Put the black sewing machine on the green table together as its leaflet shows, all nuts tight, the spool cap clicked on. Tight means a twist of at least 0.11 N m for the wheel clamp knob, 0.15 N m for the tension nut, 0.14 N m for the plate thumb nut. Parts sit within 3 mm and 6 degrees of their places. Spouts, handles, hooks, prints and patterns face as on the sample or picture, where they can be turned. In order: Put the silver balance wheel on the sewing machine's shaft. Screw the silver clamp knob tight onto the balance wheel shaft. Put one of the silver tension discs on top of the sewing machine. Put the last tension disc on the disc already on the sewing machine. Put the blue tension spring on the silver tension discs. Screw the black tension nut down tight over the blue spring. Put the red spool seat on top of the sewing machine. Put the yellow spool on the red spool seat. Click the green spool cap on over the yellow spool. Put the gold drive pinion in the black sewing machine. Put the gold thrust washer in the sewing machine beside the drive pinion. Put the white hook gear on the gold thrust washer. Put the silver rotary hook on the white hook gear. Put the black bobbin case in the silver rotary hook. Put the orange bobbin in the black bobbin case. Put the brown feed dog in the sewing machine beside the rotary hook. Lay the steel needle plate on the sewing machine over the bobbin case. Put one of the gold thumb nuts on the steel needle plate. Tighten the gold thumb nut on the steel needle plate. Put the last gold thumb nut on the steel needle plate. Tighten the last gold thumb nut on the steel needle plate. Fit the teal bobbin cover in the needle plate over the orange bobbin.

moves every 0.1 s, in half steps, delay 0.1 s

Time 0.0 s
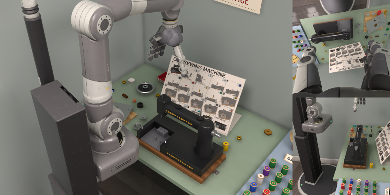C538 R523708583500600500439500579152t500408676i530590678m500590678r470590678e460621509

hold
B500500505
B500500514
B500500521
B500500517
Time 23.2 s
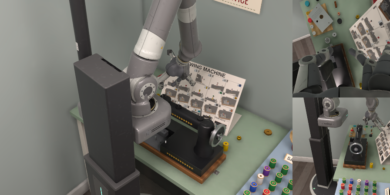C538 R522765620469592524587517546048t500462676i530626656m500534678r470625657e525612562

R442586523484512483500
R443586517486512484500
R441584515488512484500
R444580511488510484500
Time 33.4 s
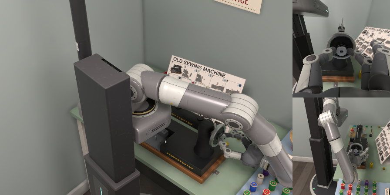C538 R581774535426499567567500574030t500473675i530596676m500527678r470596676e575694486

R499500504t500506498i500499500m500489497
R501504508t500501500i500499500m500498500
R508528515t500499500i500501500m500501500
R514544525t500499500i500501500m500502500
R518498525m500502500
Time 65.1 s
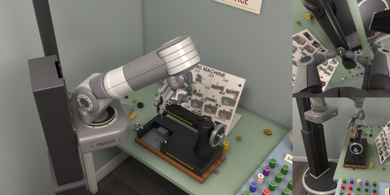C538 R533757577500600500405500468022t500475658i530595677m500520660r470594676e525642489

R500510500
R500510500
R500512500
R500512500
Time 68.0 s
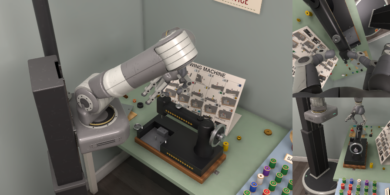C538 R525749583501600500404501471033t500471658i530624657m500527660r470625657e523638493

R412514559500508498500
R413530551502506500500
R414546543502506502500
R417558538500508502500e526524593
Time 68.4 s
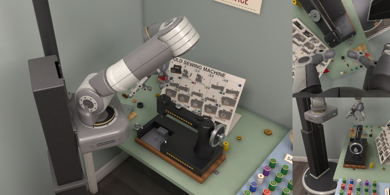C538 R506752596503600500403503477033t500471658i530624657m500527660r470625657e526636511

R420566532500508502500e523532597
R425570527502508500500e519538596
R427572525502508500500
R428574523502508502500
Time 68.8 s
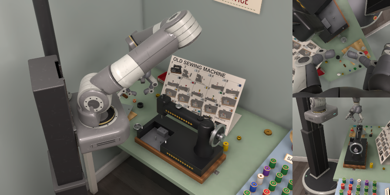C538 R488766603503600499401503484033t500471658i530624657m500527660r470625657e531643534

R427576525502508502500
R428574523502508502500e499564599
R428574523502510502500e493570596
R428574523502510502500e483572595
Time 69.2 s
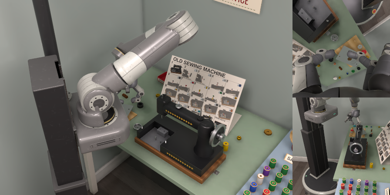C538 R472783609502600499401502490033t500471658i530624657m500527660r470625657e531655558

R430572523502508502500e476570587
R432570522502508500500e473572581
R438564519502506500500
R445556518502506502500
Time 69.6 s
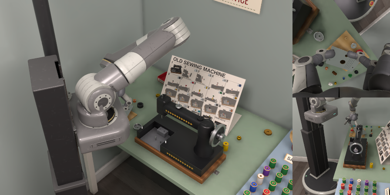C538 R456800614501600499400501497033t500471658i530624657m500527660r470625657e525671579

R455546515502506502500
R464536511
R472528508502502500500
R481520505
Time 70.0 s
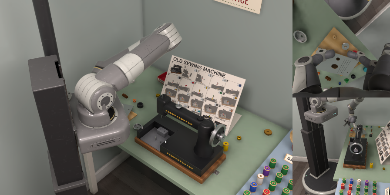C538 R445811618501600500400501501033t500471658i530624657m500527660r470625657e519682590

R489510504500502502500
hold
hold
hold
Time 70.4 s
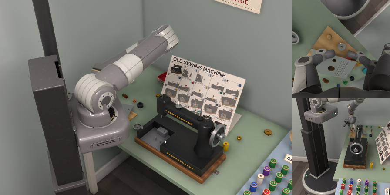C538 R442814618500600500400500503033t500471658i530624657m500527660r470625657e517685592

hold
R499510496e502514500
R497522493
R497526495
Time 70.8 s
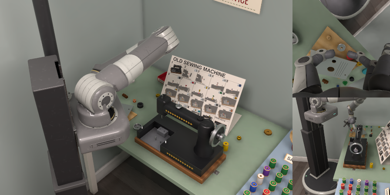C538 R442815618500600500400500503033t500471658i530624657m500527660r470625657e517687592

R498526500
R500520500
R502514500
hold
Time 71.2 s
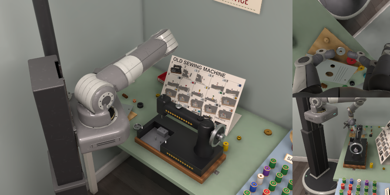C538 R442820618500600500400500503033t500471658i530624657m500527660r470625657e516691594

hold
hold
Rt500507500m500495500
hold
Rm500495500
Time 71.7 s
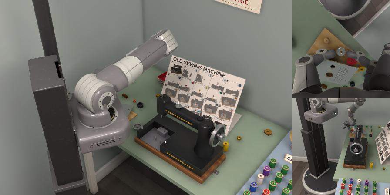C538 R442821618500600500400500503028t500473658i530624657m500525660r470625657e516691594

Rm500495500
Rt500498500m500495500
Rt500499499m500498499
Rt500501498i500497502m500496498r500496503
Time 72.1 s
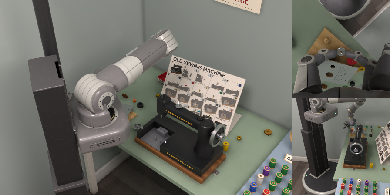C538 R442821618500600500400500503022t500475659i530624657m500520661r470625657e516691594

Rt500503497i500493506m500496497r500493506
Ri500492506r500492506
Rt500505498i500492506m500494497r500492506
Ri500492506r500492506
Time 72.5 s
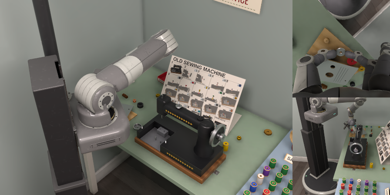C538 R442821618500600500400500503022t500475658i530617663m500520660r470617663e516691594

Ri500492505r500492505
Ri500492505r500492505
R500488500i500492505r500492505
R500468500i500492505r500492504
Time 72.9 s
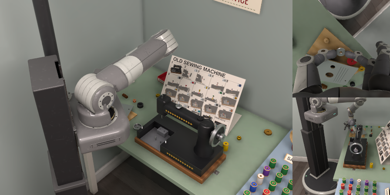C538 R442821618500600500400500503022t500475658i530607670m500521660r470607669e516691594

R507454495500506500500i500492505r500492504
R518448489500518500500i500493503r500493504e527468470
R535444483498528498500e537466457
R548440477498534500500i500497501r500495503
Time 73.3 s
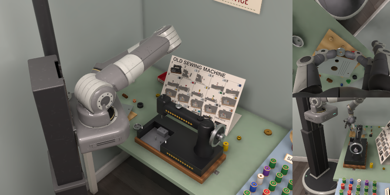C538 R445810616500600500401500512022t500475658i530597675m500521660r470598674e519685590

R557438472498536500500
R562438469496538499500i500498501
R563438469496538499500
R563438469496536499500e540456411
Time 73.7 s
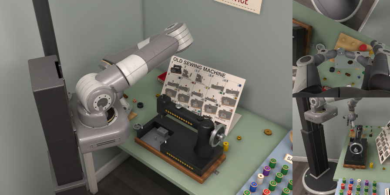C538 R458796610500600498408501539022t500475658i530595676m500521660r470595676e529674575

R565438470496538499500
R566438468496538499500
R566438468498536500500
R566436468498536502500e513460393
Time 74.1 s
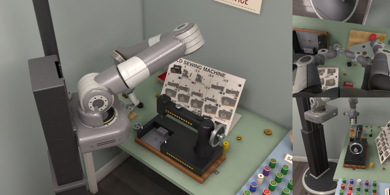C538 R472782603499600497423502564022t500475658i530595676m500521660r470594676e537664554

R566436468496538501500e509464392
R566438468496538501500e498464396
R566438468498536500500e490464397
R564438466500536500500
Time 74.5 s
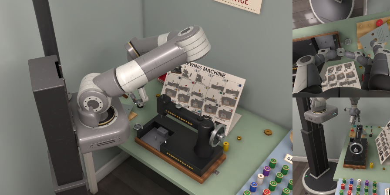C538 R487768595497600496445502583022t500475658i530595676m500521660r470594676e539655529

R564440464500538500500
R567442462500538498500
R569446462500538498500e468478406
R573452463502538498500
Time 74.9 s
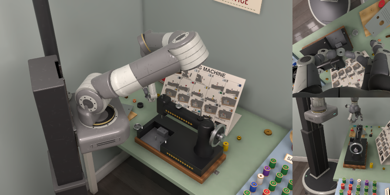C538 R501755587497600498471501596022t500475658i530595676m500521660r470594676e533647505

R576466467502536498500
R579482474500534498500
R576498480501532496500
R569510485499530496500e495504481
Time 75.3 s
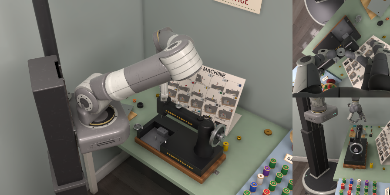C538 R518748580498600500498500600022t500475658i530595676m500521660r470594676e526645488

R558514489499524496500e504510490
R550514492500520498500
R537512494500516498500
R527508496500510498500
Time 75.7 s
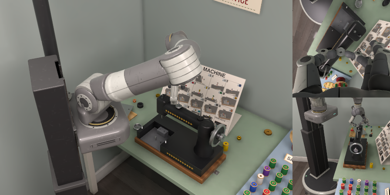C538 R530751577499600500516500599022t500475658i530595676m500521660r470594676e526646485

R514504498500506498500
hold
hold
R500500500
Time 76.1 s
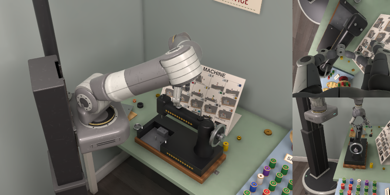C538 R533752577500600501520499598022t500475658i530595676m500521660r470594676e526647485

hold
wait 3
R500502502
R502506502
R502508502
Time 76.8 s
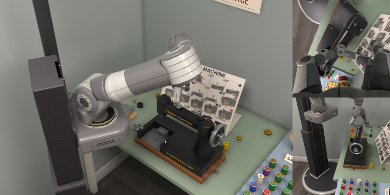C538 R533753577500600501520499598022t500475658i530595676m500521660r470594676e526647485

R504508501
R504510501
R502510500
R500510500
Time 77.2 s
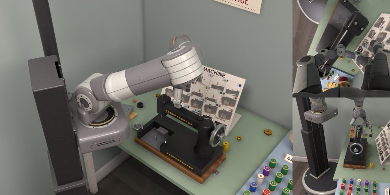C538 R534755577500600500520500598022t500475658i530595676m500521660r470594676e527648486

R500508500
R500508500
R500510500
R500510500
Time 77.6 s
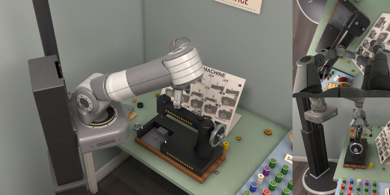C538 R534757577500600501520499598022t500475658i530595676m500521660r470594676e528649486

R500508500t500504499m500493497
R500508500
R500510500
R498510500
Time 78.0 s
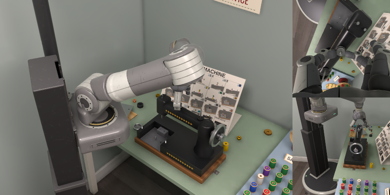C538 R534759577500600500520500598022t500475659i530595676m500520660r470594676e529649487

R498510500
R500508500
hold
hold
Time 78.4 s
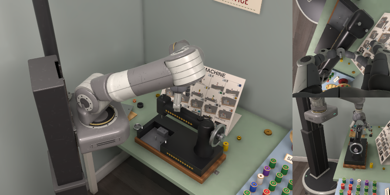C538 R534761577500600501520499598022t500475659i530595676m500520660r470594676e530650487

hold
Rt500504498m500494497
Rt500502499m500497499
Rt500499500m500501500
Rt500498500m500502500
hold
Rt500499500i500507497m500502500r500507497
Ri500516491r500517491
Rt500501499i500517490m500501500r500522486
Ri500516490r500519487
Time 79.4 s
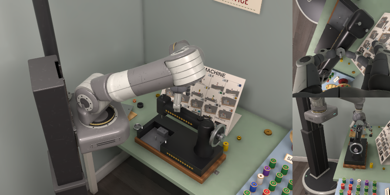C538 R534761577500600501520499598025t500474659i530602673m500522660r470602673e530650487

Ri500513491r500513490
Ri500511492r500508494
Rt500502500i500508493m500499500r500505496
R500486500i500504497m500498499r500502498e497498495
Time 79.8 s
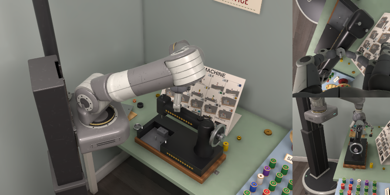C538 R534761577500600501520499598025t500474658i530620661m500523660r470622659e530650487

R500464500t500501500i500502498m500499500r500501499e489488492
R495452509498504502500t500501499i500499500m500497499r500500499e490482500
R484450522497510504500t500501500i500500499m500500501r500503497
R473462546499516506500i500501499r500504496
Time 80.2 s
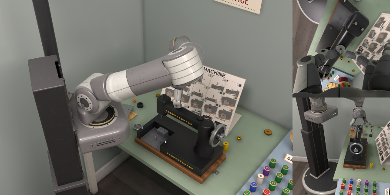C538 R533754578500600500521500598022t500476658i530624658m500521660r470622659e528648487

R458476572499524506500m500501500
R450492587501528508500e532510578
R443504590501526508500e536522581
R442518584503524507500e532526580
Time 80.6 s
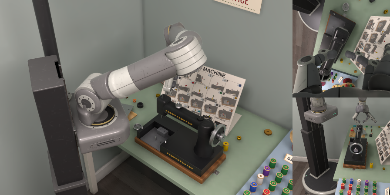C538 R525748593495600500538502593022t500476658i530625656m500521660r470622660e532647499

R441532580505526505500e528530577
R442542576505524507500e527536575
R442548574505524507500e523540574
R442552572507524505500e519544574
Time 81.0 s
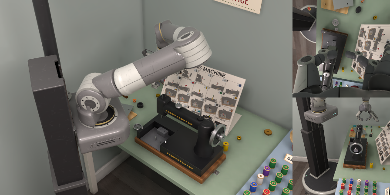C538 R512755611491600503555503584022t500476658i530625657m500522660r470622660e538653518

R442552570508522503500e515544573
R442552570508524503500e511544575
R441554570508524503500e506546576
R441554570508524503500
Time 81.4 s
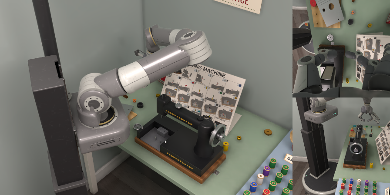C538 R499767627489599508569502572022t500476658i530625657m500522660r470622660e541663536

R442554570508524503500
R443554568510522504500
R443554568510522504500e487554573
R442554570508524503500e482556574
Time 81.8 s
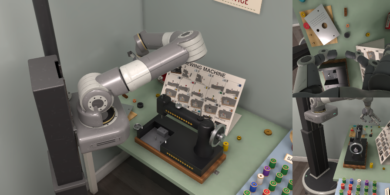C538 R485779643488598515581501558022t500476658i530625657m500522660r470622660e540672554

R442556570508524503500e474550575
R442556570510524502500e468552574
R441554570510524502500e465554571
R441552570508524501500e459554570
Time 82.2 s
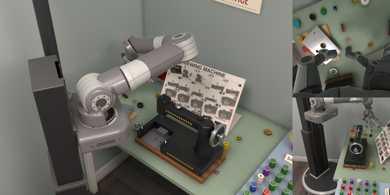C538 R472791659489597521591501542022t500476658i530625657m500522660r470622660e534684572

R442554570508524501500e453552568
R445554568510522500500e450556563
R447552567508522499500
R450546559508520499500
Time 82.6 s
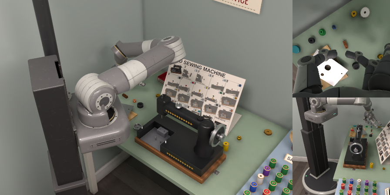C538 R459803675493596527597500525022t500476658i530625657m500522660r470622660e523696588

R457540552508518499500
R465534545506516499500
R472528536506512499500
R480520527506508501500
